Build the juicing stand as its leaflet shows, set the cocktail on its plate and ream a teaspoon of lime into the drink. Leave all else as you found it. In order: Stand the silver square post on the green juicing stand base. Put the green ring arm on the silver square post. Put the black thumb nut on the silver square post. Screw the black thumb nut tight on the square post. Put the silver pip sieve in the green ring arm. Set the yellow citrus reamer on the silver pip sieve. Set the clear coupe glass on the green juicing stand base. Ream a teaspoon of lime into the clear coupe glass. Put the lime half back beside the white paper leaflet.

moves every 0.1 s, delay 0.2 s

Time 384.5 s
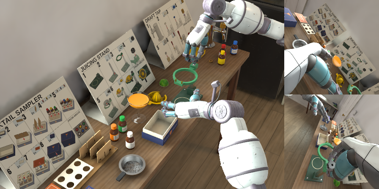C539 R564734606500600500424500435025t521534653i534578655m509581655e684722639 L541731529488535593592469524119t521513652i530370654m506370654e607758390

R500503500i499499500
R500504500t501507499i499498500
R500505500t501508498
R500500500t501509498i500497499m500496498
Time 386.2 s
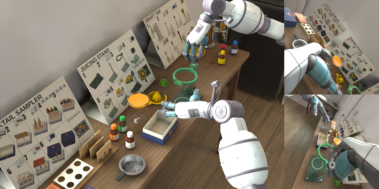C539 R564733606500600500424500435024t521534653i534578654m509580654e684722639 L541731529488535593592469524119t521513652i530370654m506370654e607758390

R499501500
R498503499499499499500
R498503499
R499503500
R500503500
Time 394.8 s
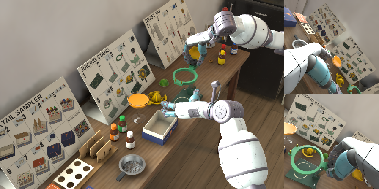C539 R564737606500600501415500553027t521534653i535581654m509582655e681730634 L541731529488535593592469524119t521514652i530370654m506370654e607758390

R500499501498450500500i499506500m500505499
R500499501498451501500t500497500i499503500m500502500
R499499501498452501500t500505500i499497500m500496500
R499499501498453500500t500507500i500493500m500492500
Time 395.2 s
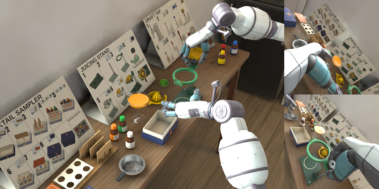C539 R564737606501600501401501485039t521528653i534587654m509589654e690723640 L541731529487535593592469524119t521513652i530370654m506370654e607758390

R499500500498455500500i500490500m500490500
R500500500498464500500t500505500i500496500m500495500
R500499500498475499500t500500499i500501500m500499500
R500499500499487499500t501510498i499497499m500498499
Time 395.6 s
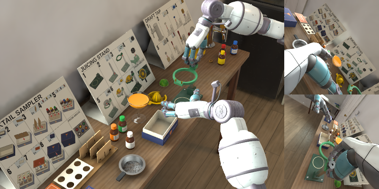C539 R564737606499600500434500425026t521533654i534580655m509580655e682721640 L541731529487535593592469524119t521513652i530370654m506370654e607758390

R500500500500495499500t501518495i499492498m500494497
Rt501519494i499490497m499492496
Rt501518495i499490497
R500499499500502500500t501519495i498488497m499491497
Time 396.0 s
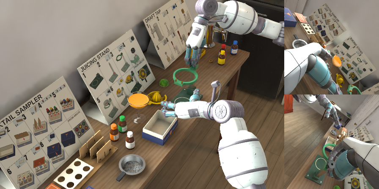C539 R564738606500600499444500417024t522536653i534581655m509580654e679721639 L541731529487535593592469524119t521514652i530370654m506370654e607758390

R500499499500509500500m500491497
R500499500500518500500t502520494
R500500500501531500500
R500500500501542500500i499490497m500492497e528503504
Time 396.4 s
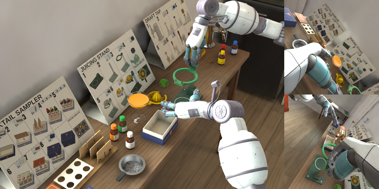C539 R564737606501600499437500423023t521536653i534580654m509579654e680721639 L541731529488535593592469524119t521513652i530370654m506370654e607758390

R501500499501546501500t503520494
R501500499501547501500t502519495
R500501499501547501500
R500501499501548501500t503518495i498491497m500493497
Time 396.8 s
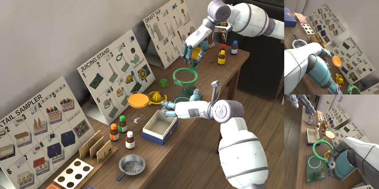C539 R564737606501600499402501479023t521536653i534580654m509579654e691722641 L541731529488535593592469524119t521514652i530370654m506370654e607758390

R500501500502548501500
R499500500502548500500t503515496i498493498m500494498
R499500500502541500500t501506498i499497499m500497499
R499500499502529500500t499500500i501500500m499500500
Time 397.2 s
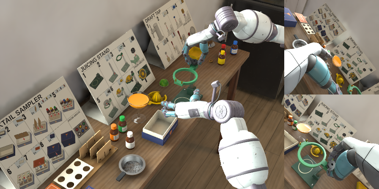C539 R564737606500600499408500539023t521536653i534580654m509579654e688725639 L541731529487535593592469524119t521513652i530370654m506370654e607758390

R500500499501510499500t499500500i501500500m500501500
R501500500501492499500t500499500i500501500
R501501501501473499500m500501500
R501501500500459499500t501498500i500502500m500502500
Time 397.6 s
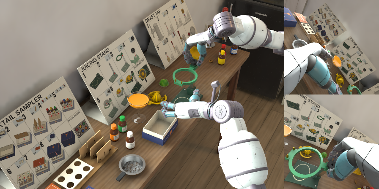C539 R563737606500600499424500565026t520534653i535581654m509580654e679730634 L541731529488535593592469524119t521513652i530370654m506370654e607758390

R501501500499452500500t500494500i500506500m500507500
R500500500498450500500t501495500i500506500m500508500
R500499501498451500500
R499499501497452500500t501502500i499500500m500500501
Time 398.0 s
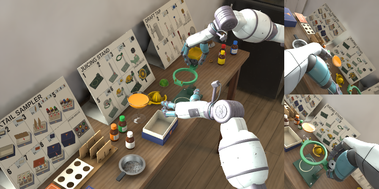C539 R564738606501600501400501503037t520529653i534586654m509586654e691722640 L541731529488535593592469524119t521513652i530370654m506370654e607758390

R500500501497452500500t500506500i499495500m500494500
R500500501498452500500t500509500i500491500m500490500
R500499501498459500500t500505500i500494500m500494500
R499499499498469500500t501500500i500495500m500495500
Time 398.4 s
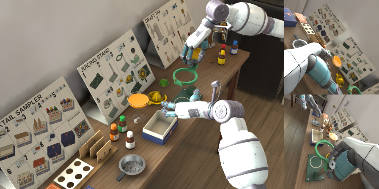C539 R564738606500600501421501438029t521533653i534583655m509583654e687719641 L541731529487535593592469524119t521513652i530370654m506370654e607758390

R499499499499486500500t500504499i499498499m500498499
R500500499500504499500t500514496i499495498m500495497
R501500500500523499500t501524493i499492497m500493496
R501500500500537500500t502524493i499491498m500492497
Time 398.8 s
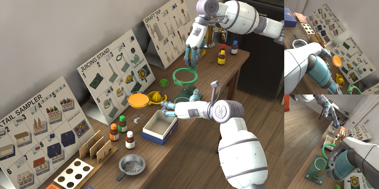C539 R563738606500600500439500420027t522533653i534580654m509580654e681720640 L540731529488535593592469524119t521513652i530370654m506370654e607758390

R500500499501545500500i499491498m499490497e525507502
R500500499501547501500e517512498
R500500499501548501500i498490497
R500500499501549501500
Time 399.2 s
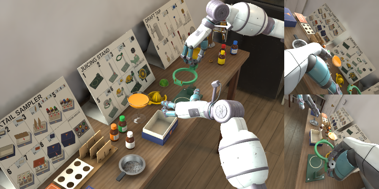C539 R564738606501600500407501463024t521536653i534580654m509580654e689720641 L541731529488535593592469524119t521513652i530370654m506370654e607758390

R499500499501550501500
R500500499501550500500
R500500500502545500500t501512497i499495499m500495498
R499500499502534499500t500501500i500499500m500499500
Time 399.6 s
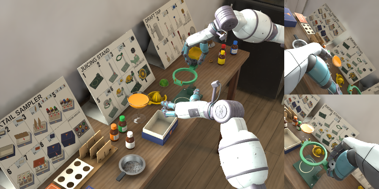C539 R564737606500600499405500533024t521536653i533580654m508580654e689725639 L541731529487535593592469524119t521513652i530370654m506370654e607758390

R499500499502518499500t500499500i500501500m500501500
R500500500501499499500
R501501501501481499500t501500500i500501500m500501500
R501501501500464499500t501500500i500501500m500501500
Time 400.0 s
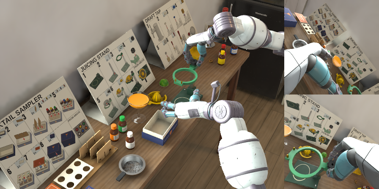C539 R563737606499600500425500566027t520533653i533581654m509581654e679730634 L540731529488535593592469524119t521514652i530370654m506370654e607758390

R501500501499454499500t500496500i500505500m500505500
R501500501498450500500t500495500i500507500m500506500
R500500500498450501500i500505500
R500499501498451501500
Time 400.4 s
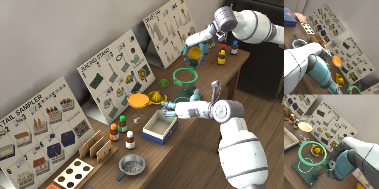C539 R564738606501600501401501510035t521530653i533586655m508586654e690724640 L541731529488535593592469524119t521514652i530370654m506370654e607758390

R499498501498452501500t500505500i500496500m501497500
R499499501498453500500t500506500i500493500m501493500
R500500501498456499500t500506500i500490500m500490500
R499499500498465500500t500505500i500495500m500495500
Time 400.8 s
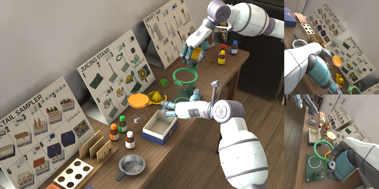C539 R564738606500600501413500451035t521531653i533586655m509586654e690720641 L541731529487535593592469524119t521514652i530370654m506370654e607758390

R499499500499478500500t500499500i500495500m500501500
R500500500499497499500t500507498i500498499m500498498
R501500500500515499500t501516496i499494498m499493497
R501500500500532500500t502521494i499493497m499490496
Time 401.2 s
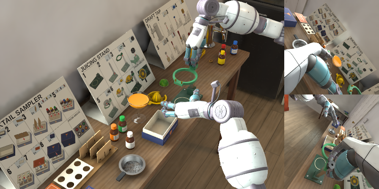C539 R563737606500600500440500420027t522532654i534579655m509581655e681720640 L541731529487535593592469524119t521514652i530370654m506370654e607758390

R501500499500542500500t503523493i499491497m499489496e527503504
R501500499501547500500e521511498
R500500499501548501500i498490497m500488496
R499500499501548501500
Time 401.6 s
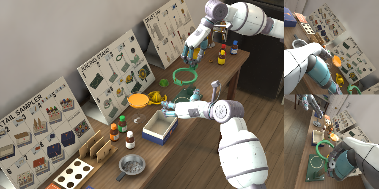C539 R564738606501600499410501457023t521536653i534579654m509581654e688720641 L541731529488535593592469524119t521514652i530370654m506370654e607758390

R499500499501549501500e490514491
R499500499502550500500
R500500499502548500500t502516496i499493498m499491497
R500500499502538500500t501506499i500498499m500497499
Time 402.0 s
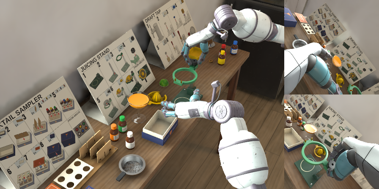C539 R564738606500600499406501534023t521536653i533578654m509580654e687727637 L541731529488535593592469524119t521513652i530370654m506370654e607758390

R500500499502526500500t500499500i500501500m500501500
R500500499501507499500
R500500500501488499500i500501500m500501500
R501501501500470499500t501500500i500501500m500501500
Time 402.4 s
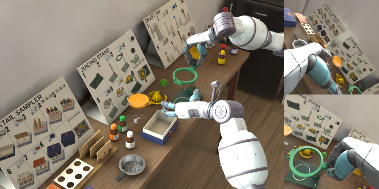C539 R564738606499600500426500567026t521534653i534580654m509582654e679732633 L541731529487535593592469524119t521514652i530370654m506370654e607758390

R501501501499457499500t500498500i500503500m500503500
R501500501499451500500t499494500i500507500m500506500
R500499501498450501500t499494500i500507500m500505500
R500499501498451501500t500497500i500505500
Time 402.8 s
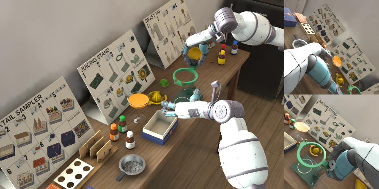C539 R564738606501600501402501517032t521531653i534584654m509585654e689726638 L541731529488535593592469524119t521514652i530370654m506370654e607758390

R499500501498452500500t500503500i500499500m500499500
R499500501498452500500t501507500i500494500m500494500
R499499500498453500500t500510500i500491500m500491500
R500499500498461500500t500504500i500491500m500495500
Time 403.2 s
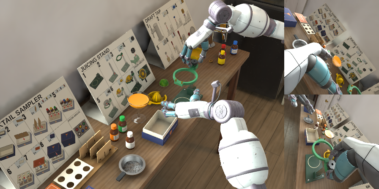C539 R564738606501600501409501457037t521530653i534587654m509587654e690722641 L541731529487535593592469524119t521513652i530370654m506370654e607758390

R500499500498471500500t500498500i500496500m500499500
R500499499499483499500t500502499i500501500m500498499
Rt501512497i499498499m500494498
Rt501521495i499493498m499491497
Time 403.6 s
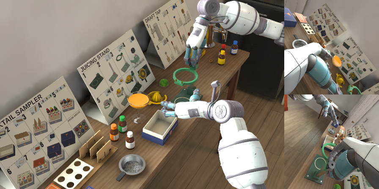C539 R564738606499600499442499419027t522533653i534579655m509582655e681721639 L541731529487535593592469524119t521513652i530370654m506370654e607758390

R500500500t501520495i499492498m499491497
Rt501517496
R499500500500506500500t501514496i499494498
R499500499500514500500
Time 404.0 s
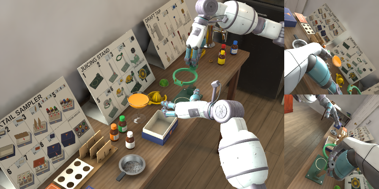C539 R564738606500600500444500417023t522536653i534579654m509581654e679721639 L541731529488535593592469524119t521513652i530370654m506370654e607758390

R500500499500527500500m500492497
R501501500501540500500t501516496
R501501500501546501500t501519495i499494499m500491497e527505503
R500501499501547501500t501521494i499492498m500490497e517512497
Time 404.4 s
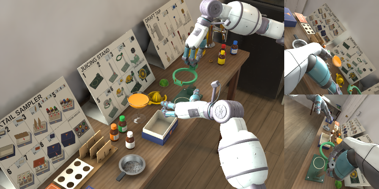C539 R564738606501600500417501444023t522536653i533578654m509580654e687721641 L541731529488535593592469524119t521513652i530370654m506370654e607758390

R500501499501548501500t501522493m499489496
R499501500501549501500t502521494
R499501500501550501500t502520494m499489496e484517488
R500501500502550500500t502518495i499493498m500490497
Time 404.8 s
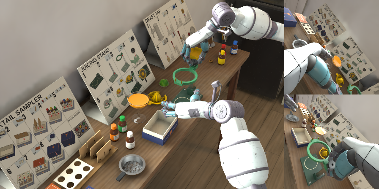C539 R564737606501600499400501509023t521536653i534578654m509581654e690725639 L541731529488535593592469524119t521513652i530370654m506370654e607758390

R500501499502543500500t501509498i499497499m500495498
R499500499502532500500t499500500i500501500m499500500
R500500500501514499500t500499500m500501500
R500501500501495499500
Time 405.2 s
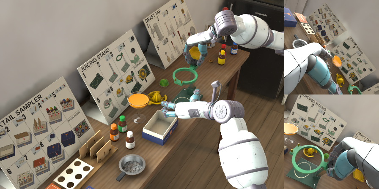C539 R564737606499600499421500561024t521536653i534579654m509581654e682731634 L541731529487535593592469524119t521513652i530370654m506370654e607758390

R501501501501477499500t501500500i500501500m500501500
R501501501500462499500t500499500i500502500m500502500
R501500501499453500500t499495500i500506500m500506500
R501500502499450500500t499493499i500507500m500507499
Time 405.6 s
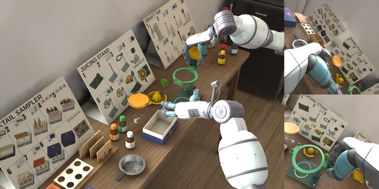C539 R564738606501600501409501542028t522534653i534580654m509583655e684729636 L541731529488535593592469524119t521513652i530370654m506370654e607758390

R500500501498450501500t500495500i500506500m500504500
R499499501497451501500t500498500m500501500
R500499501498452500500t500506500i500496500m500496500
R499499501498453500500t500510500i500492500m500492500
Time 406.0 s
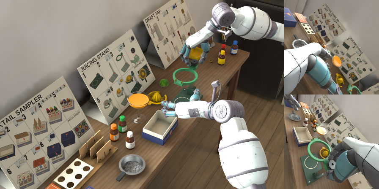C539 R564738606501600501402501480040t521528653i534587654m509589654e690724640 L541731529488535593592469524119t521513652i530370654m506370654e607758390

R499500500498458500500t500511500i500490500m500490500
R499499500498467500500t500502500i499500500m500499500
R500499500499482499500t501507498i499499499m500498498
R500500500500500499500t501516495i499496498m500495497
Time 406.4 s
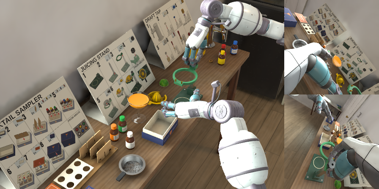C539 R564738606500600500433500426025t522535653i534580654m509582655e684721640 L541731529487535593592469524119t521513652i530370654m506370654e607758390

R500500500500519500500t502521493i499492497m500491496
R500500499500535500500t501517495i499494499m500492498
R500500499500544500500t501518494i499493498m500491497
R500500499501547500500t501519494i499491498m499490497
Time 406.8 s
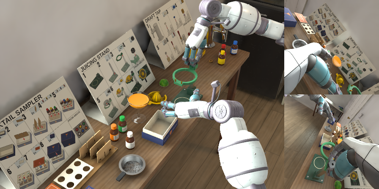C539 R564738606501600500421500438023t522537652i533580653m509582653e686721640 L541731529488535593592469524119t521513652i530370654m506370654e607758390

R500500499501547501500t501520494m499489497e513506499
R500500499501547501500
R500500500501548501500
R500501500502549500500
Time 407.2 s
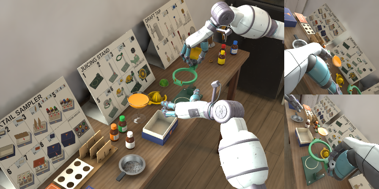C539 R564738606501600499400501502023t522537652i533579654m508582654e691723640 L541731529488535593592469524119t521514652i530370654m506370654e607758390

R500500499502547500500t501514496i499494498m500493497
R499500499502537500500t500504499i500498499m500498499
R499500499501523499500t500499500i500501500m500501500
R500500500501504499500
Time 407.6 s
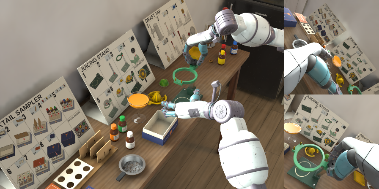C539 R564738606499600499418500557023t522537652i533579654m508582654e684728636 L541731529487535593592469524119t521514652i530370654m506370654e607758390

R501500500501487499500i500501500m500501500
R501501501500469499500t501500500i500502500m500501500
R501501501500456499500t500497500i500504500m500504500
R501500502499451500500t499496500i500504500m500504500
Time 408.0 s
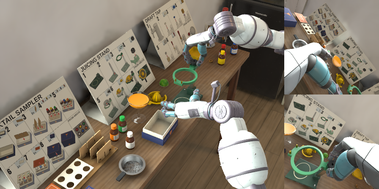C539 R564738606501600500413501549027t522535653i533581654m508584654e684728636 L541731529488535593592469524119t521513652i530370654m506370654e607758390

R500499501498450501500t499495500i500502500
R500499501497451501500i500501500m500501500
R499499501498452500500t500501500i500501501m501499500
R499499501498452500500t500504501i500498501m501495501
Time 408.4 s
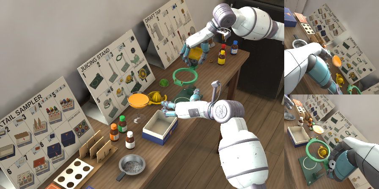C539 R564738606501600501401501489035t522531653i533585654m508588654e691723640 L541731529488535593592469524119t521514652i530370654m506370654e607758390

R499499500498453500500t500506501i500494501m501492501
R499499500498462500500t500504500i500496500m500494500
R500499500498474500500t500505500i500495500m500495500
R500499500499492499500t500505499i500498500m500497499
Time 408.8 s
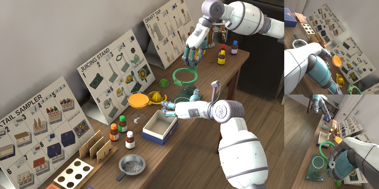C539 R564738606500600500429500429028t522534654i533582655m509582655e685720641 L541731529487535593592469524119t521514652i530370654m506370654e607758390

R500500500500509499500t500513496i499494498m500494497
R501500500500527500500t501521494i499491497m499490496
R501500500500540500500t501519494i499493497m499491496
R501500499501546500500t501515496i499494498m499492497e523508501
